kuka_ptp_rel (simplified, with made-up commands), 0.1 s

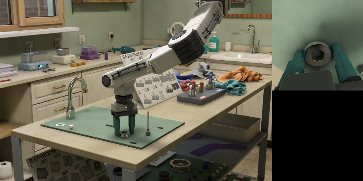R joints -87 71 118 100 -64 -67 23, 646 196 21, 0 0 -100, -72 -69 0, 53. Torso joints 585. Base. Camera 190 1589 529, 27 -94 -23, -96 -28 0

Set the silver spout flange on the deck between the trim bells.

PTP_REL {A1 -0.13, A2 0.74, A3 -0.56, A4 1.21, A5 -0.50, A6 -0.76, A7 -0.51}
GRIP(48.7)
